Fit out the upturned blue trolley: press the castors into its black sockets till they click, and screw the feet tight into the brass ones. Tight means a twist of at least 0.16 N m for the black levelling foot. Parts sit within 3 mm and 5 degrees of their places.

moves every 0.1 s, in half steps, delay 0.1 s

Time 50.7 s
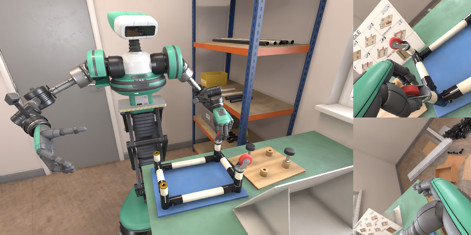C525 R429569361599513499494545411096t515488623i521606624m504606625r487607622l472604602e342564458 L553616440505600498477503597022t515475625i524438625m506438624r490457555l478458551e548597544

Lt500501500i500499500m499500500
L501492498500500500500t500501500i500499500m500499500
L500492500t500501499i500498500m500498500
L500488500t500501499i500497500m500497500
L500482500t500504499i500492500m500494500r500501502l500501501
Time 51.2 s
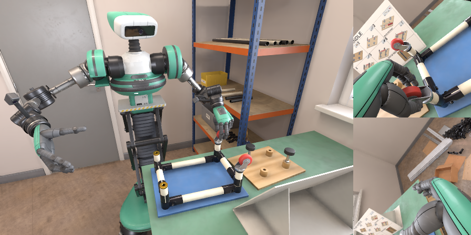C525 R429569361599513499494545411096t515488623i521606624m504606625r487607622l472604602e342564458 L553614440505600497477504597026t515478625i523437625m506437624r490457555l478458551e548596544

R500500500 L499472502t500509500i500488500m500488500
L499462502t500501500i500495500m500495500r500502506l501502505
L504440501t500503500i500493500m500492500r500501504l501501504
L513426499497496498500t500504500i500492500m500492500r500501507l501502504
L545438493487488493500l500500504
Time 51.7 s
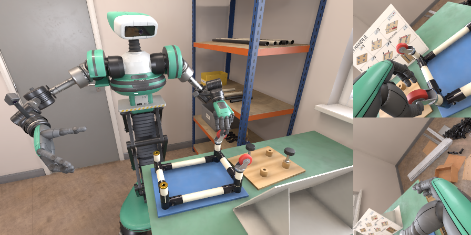C525 R429569361599513499494545411096t515488623i521606624m504606625r487607622l472604602e342564458 L553605440505600498477504597041t515483624i523427625m506427625r490459560l478460555e551595541

L577464486480482490500r500501504
L599488482478478489500r500500502l500500502
L606500480478476489500l501500501
L607508478481474492500
L607514478487474493500
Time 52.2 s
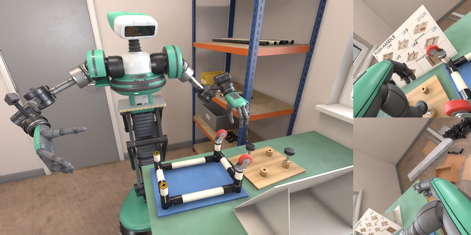C525 R429569361599513499494545411096t515488623i521606624m504606625r487607622l472604602e342564458 L573596436514598484463520591054t515488624i523419625m506419625r490460566l478461559e552594540

L608518477492476497500
L608520477494476501500
L608524477498476503500
L608528477501474506500
L605532477506474512500
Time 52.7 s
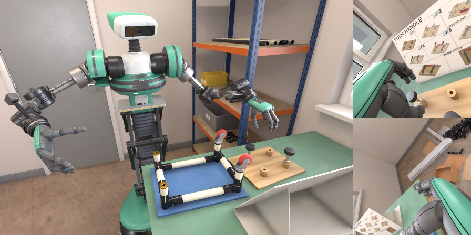C525 R429569361599513499494545411096t515488623i521606624m504606625r487607622l472604602e342564458 L601601430519596481445526579054t515488624i523419625m506419625r490460566l479461559e553593533

L601536476512476518500
L591540477515478521500
L578540480516480522500
L557534486514486518500
L535524493509490511500
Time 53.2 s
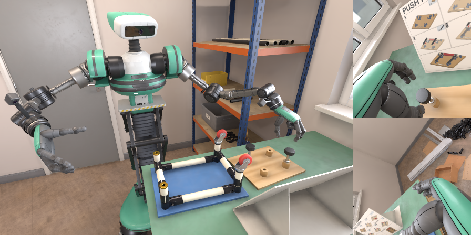C525 R429570361599513499494545411096t515488623i521606624m504606625r487607622l472604602e342564458 L624611425506600495427508568054t515488624i523419625m506419625r490460566l479461559e559583513

L515514496505494506500
hold
L500500500
hold
L502502501
